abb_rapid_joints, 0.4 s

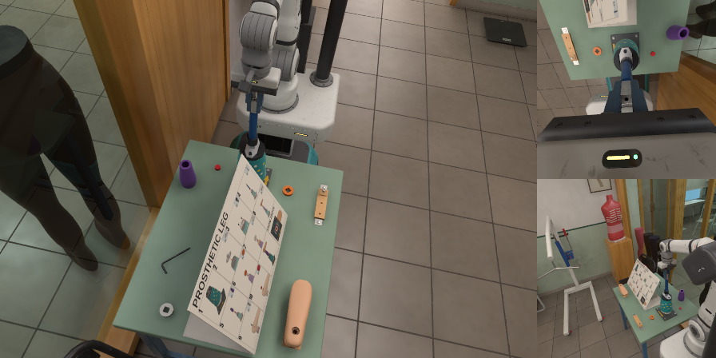R joints 3 -11 118 0 74 -2, 384 -19 354, -1 -1 -100, -1 -100 1, 14. Torso joints 377. Base. Camera 1109 108 1105, -56 -5 -82, -19 98 6
MoveAbsJ [3.1,-11.1,117.6,-0.5,73.8,-2.2], vmax, fine, tool0;
g_MoveTo 13.7;
Set_torso [376.8];
Set_base [0.0,0.0,0.0];

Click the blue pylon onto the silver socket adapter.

MoveAbsJ [3.0,-11.1,119.0,-0.5,72.5,-2.0], vmax, fine, tool0;
g_MoveTo 0.0;
